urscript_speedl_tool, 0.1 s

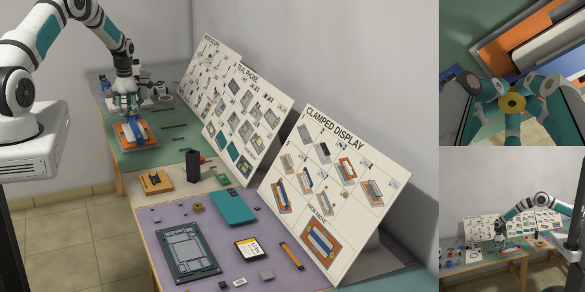R -357 684 1624, 0 100 0, -91 0 -41, 22, tips 0 -18 146, 17 -5 146, 13 14 146, -10 16 146, -18 -7 146. Base. Camera 747, 0 46 89, 100 1 0

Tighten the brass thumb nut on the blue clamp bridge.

speedl(in_tool([0.000, 0.000, 0.000, 0.00, 0.01, 1.85]), a=5)
rq_move(242)
set_thumb([0.000, 0.000, 0.000])
set_index([0.000, 0.000, 0.000])
set_middle([-0.014, 0.009, -0.003])
set_ring([0.000, 0.000, 0.000])
set_little([0.000, 0.000, 0.000])
set_base([0.000, 0.000, 0.00])
